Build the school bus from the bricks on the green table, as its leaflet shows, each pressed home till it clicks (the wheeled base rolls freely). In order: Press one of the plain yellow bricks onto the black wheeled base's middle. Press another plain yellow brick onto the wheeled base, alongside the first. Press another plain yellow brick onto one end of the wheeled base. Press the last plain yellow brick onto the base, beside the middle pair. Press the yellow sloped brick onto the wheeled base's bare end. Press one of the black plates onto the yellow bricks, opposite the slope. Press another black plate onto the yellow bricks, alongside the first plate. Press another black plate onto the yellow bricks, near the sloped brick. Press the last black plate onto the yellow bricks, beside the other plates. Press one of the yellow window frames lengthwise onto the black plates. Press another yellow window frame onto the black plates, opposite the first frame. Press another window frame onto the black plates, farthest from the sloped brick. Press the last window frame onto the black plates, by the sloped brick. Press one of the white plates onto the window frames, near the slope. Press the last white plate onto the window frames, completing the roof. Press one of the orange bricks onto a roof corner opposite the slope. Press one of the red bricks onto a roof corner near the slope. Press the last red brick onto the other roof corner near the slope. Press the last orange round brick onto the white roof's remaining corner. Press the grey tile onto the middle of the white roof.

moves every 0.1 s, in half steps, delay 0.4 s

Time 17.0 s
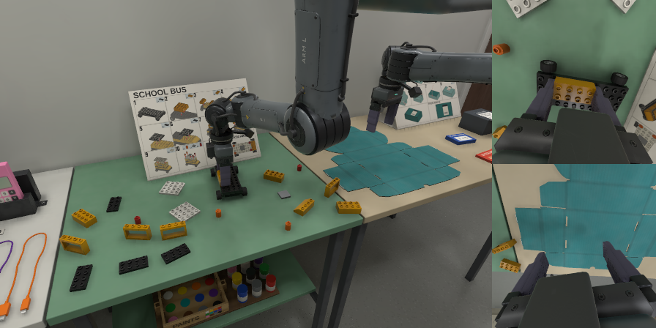C531 R612598477500600500580500560094e662535411 L483627443500600501476500597062e533552376

L500500500500500500510
L500500500500500500509
hold
hold
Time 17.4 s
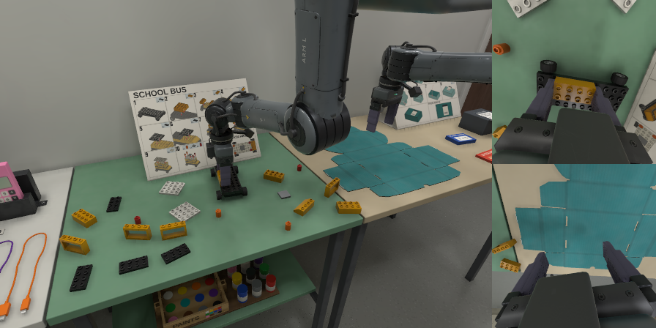C531 R612597477500600500580500560094e662535412 L483627443500600500476500597062e534552376

hold
hold
hold
hold
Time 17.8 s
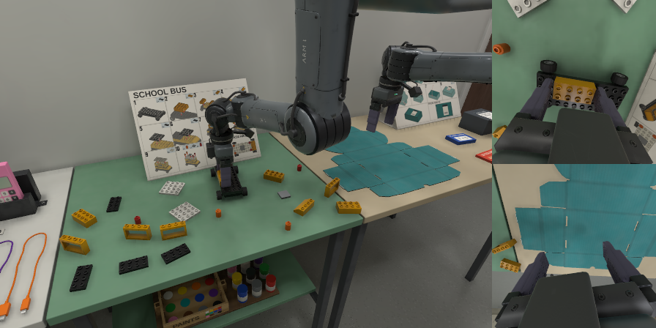C531 R612597477500600500580500560094e662535411 L483627443500600500475500597072e534552376

L500480500
L502462501500498500500
L516460506498488501500
L527468509500478500500
L521482509500484500500
L509494502499494498500e494502483
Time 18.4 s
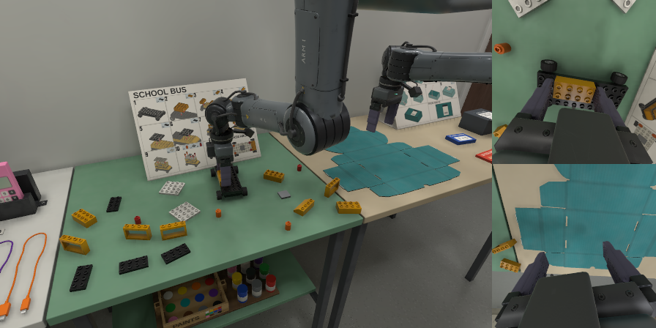C531 R612597477500600500580500560094e662535411 L483625443500600501475500597071e533552375

L500500500e498500478
Le501500481
hold
Le502500485
